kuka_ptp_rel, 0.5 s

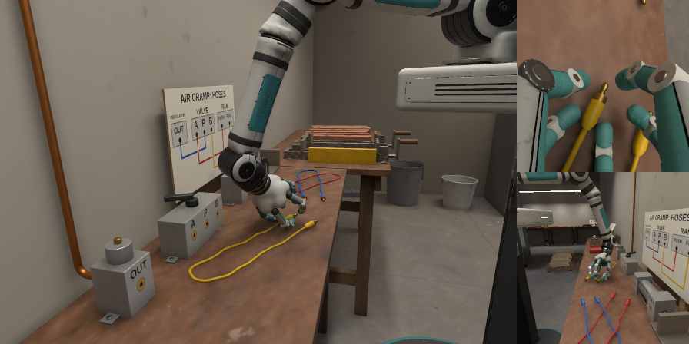R joints -41 73 87 146 -63 93, 440 163 30, -9 -73 -68, -92 32 -23, 48, tips 0 -32 146, 31 -10 147, 19 26 147, -17 26 146, -29 -10 146. Torso joints 812. Base. Camera -12 891 380, 58 -77 -27, -80 -60 -4

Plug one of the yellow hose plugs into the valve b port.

PTP_REL {A1 0.04, A2 0.64, A3 -0.63, A4 -0.02, A5 0.01, A6 -0.02}
GRIP(16.0)
SET_thumb({thumb_x 0.0, thumb_y 16.9, thumb_z -6.0})
SET_index({index_x -21.6, index_y 6.7, index_z -8.9})
SET_middle({middle_x -12.6, middle_y -17.6, middle_z -8.9})
SET_ring({ring_x 12.5, ring_y -18.2, ring_z -8.7})
SET_little({little_x 21.1, little_y 7.8, little_z -8.7})
